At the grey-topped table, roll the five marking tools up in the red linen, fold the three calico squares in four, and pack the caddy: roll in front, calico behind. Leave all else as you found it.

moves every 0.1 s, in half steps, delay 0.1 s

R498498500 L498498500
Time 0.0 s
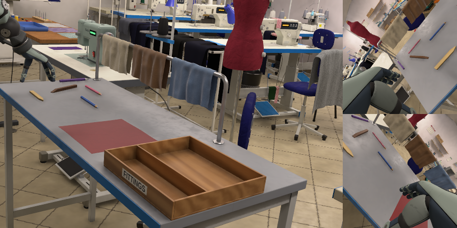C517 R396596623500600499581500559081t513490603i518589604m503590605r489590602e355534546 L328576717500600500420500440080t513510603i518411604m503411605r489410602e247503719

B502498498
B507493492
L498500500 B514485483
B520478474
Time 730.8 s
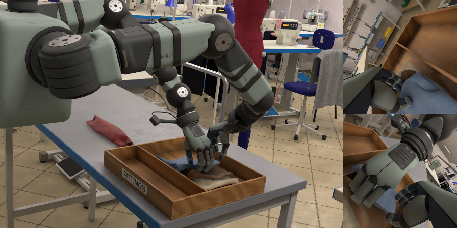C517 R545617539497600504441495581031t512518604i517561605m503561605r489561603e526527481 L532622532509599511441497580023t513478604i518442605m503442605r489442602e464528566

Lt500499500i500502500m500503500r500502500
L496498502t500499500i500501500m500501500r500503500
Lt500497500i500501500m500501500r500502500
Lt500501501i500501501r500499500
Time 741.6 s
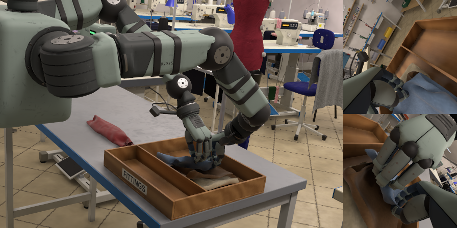C517 R544626540497600504441495581004t514534602i518549604m503553604r489550602e526534483 L531616532509599511441497580000t513465603i518453605m504452605r490458602e462524567

Ri500498500m500498500
Rt500502500i500498500m500498500r500498500
Ri500497500
Rt500503499m500498500r500498500
Rt500504499i499496499r500498500
Rm500498500
R496498502r500498500
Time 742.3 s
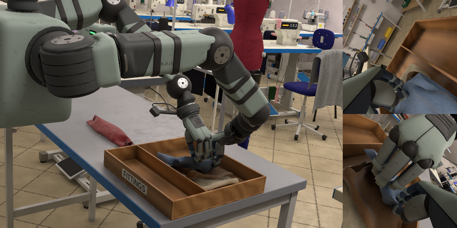C517 R544626540497600504441495581001t513535602i517548604m503550604r489547602e526534483 L531616532509599511441497580000t513465603i518453605m504452605r490458602e462524567

Rt500505499i500496499m500498500
Ri500495499
Rr500499500
Rt501506498i500494498m500497499r500498500
R496498500
hold
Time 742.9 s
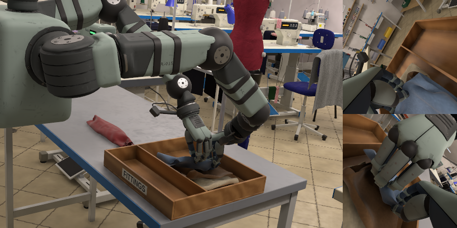C517 R544626541497600504441495581000t513535603i518548605m503548605r489544602e526534483 L531616532509599511441497580000t513465603i518453605m504452605r490458602e462524567

R496498502
hold
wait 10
R496494500 L496496502
R496488502 L496494502
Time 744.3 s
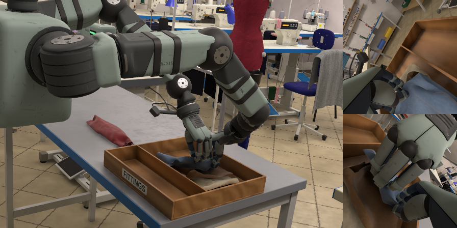C517 R544626541497600504441495581000t513535603i518548605m503548605r489543602e526534483 L531616532509599511441497580000t513465603i518453605m504452605r490458602e462523568

R494482503 L494492503
R494478503 L491492505500500502500
R493472505502500498500 L489492507
R491470507 L489490507502500502500
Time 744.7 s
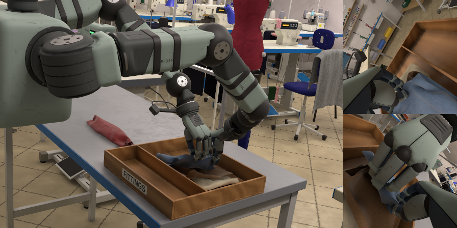C517 R543622541497600504441495581000t513535603i518548605m503548605r489543602e525530483 L531615533509599511441496580000t513465603i518453605m504452605r490458602e461522568

R491468509 L489486509
R489468509 L487484511502500500500
R487468511 L485482511502500500500
R487470513 L487480513502498502500
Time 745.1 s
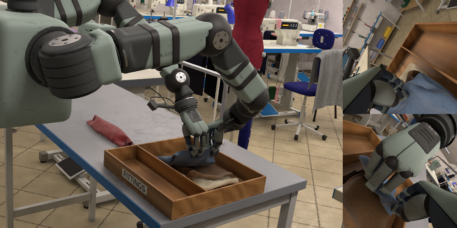C517 R542615543498600505441495581000t513535603i518548605m503548605r489543602e524525484 L528612535508599512441495580000t513465603i518453605m504452605r490458602e459519569

R487472515502500502500 L487476515502498502500
R487472515 L487474515502500502500
R485474515502500502500 L486474517
R485474515 L484476517502500502500
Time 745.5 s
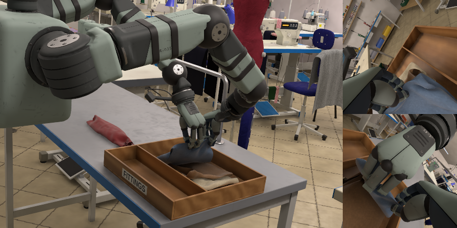C517 R540610547496600506442493581000t513535603i518548605m503548605r489543602e523521484 L526607538506599514440493580000t513465603i518453605m504452605r490458602e456514571

R484474517502500500500 L484476517
R484472517504500500500 L484474517504500500500
R484474517 L484474517
R485474515502500502500 L487474515502500502500
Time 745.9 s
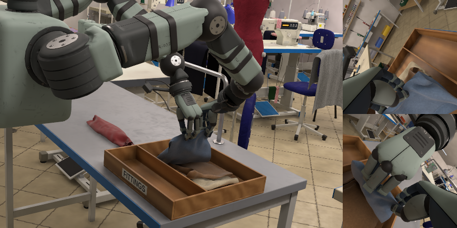C517 R537604551496600508442491581000t513535603i518548605m503548605r489543602e521518485 L523602542506599516440491580000t513465603i518453605m504452605r490458602e453509572

R485474515 L486474517502500502500
R487474515502500502500 L486474517502500502500
R484474517 L486474517502500502500
R484474517502500500500 L484474517
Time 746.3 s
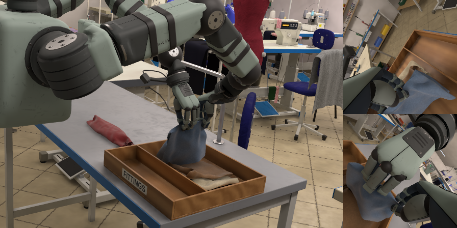C517 R534599554494599509442490581000t513535603i518548605m503548605r489543602e520516485 L521597546504598517440489579000t513465603i518453605m504452605r490458602e449505573

R485474515502498500500 L484474517502500500500
R485474515502500502500 L486476517
R484474517502500502500 L486476517502498502500
R484476517 L486476517502498502500
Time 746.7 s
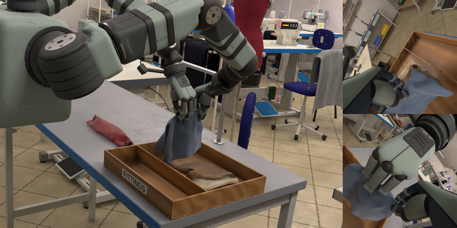C517 R531594558493599510442488580000t513535603i518548605m503548605r489543602e518513486 L518591549503598518440488579000t513465603i518453605m504452605r490458602e445501574

R487478513502500500500 L487478513
R489480511 L489482511502500500500
R491486507502500500500 L491486507e493498507
R493490505 L493490505
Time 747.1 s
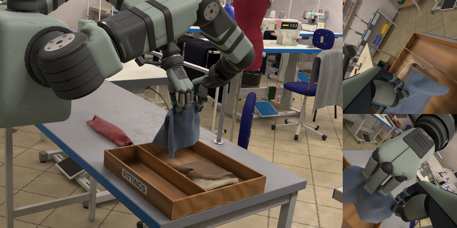C517 R529590561493599511441487580000t513535603i518548605m503548605r489543602e517512486 L516587552503598519440486579000t513465603i518453605m504452605r490458602e442498575

R496494502 L496494502
hold
hold
hold
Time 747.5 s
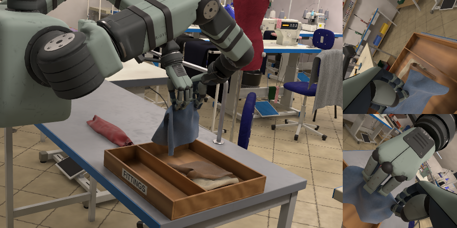C517 R529589562493599511441487580000t513535603i518548605m503548605r489543602e517511486 L515586553503598519440486579000t513465603i518453605m504452605r490458602e441498575

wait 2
R498500498
L498500498
hold
R498498498
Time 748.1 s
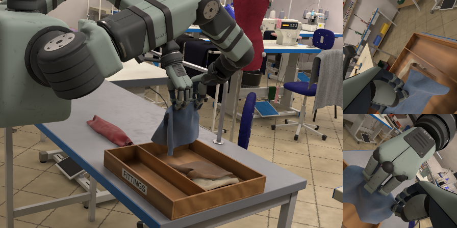C517 R529589561493599511441487580000t513535603i518548605m503548605r489543602e517511486 L515586553503598519440486579000t513465603i518453605m504452605r490458602e442498575

hold
hold
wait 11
R494498501 L496500502
R490500503 L491500505
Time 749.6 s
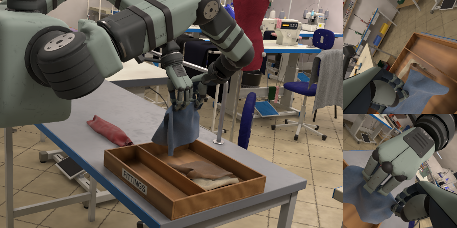C517 R529589561493599511441487580000t513535603i518548605m503548605r489543602e517511486 L515587553502598519440486579000t513465603i518453605m504452605r490458602e441498576

R487500507 L487500509
R483500510 L485500511
R478500516 L481502514502502500500
R478502516500500502500 L478502516
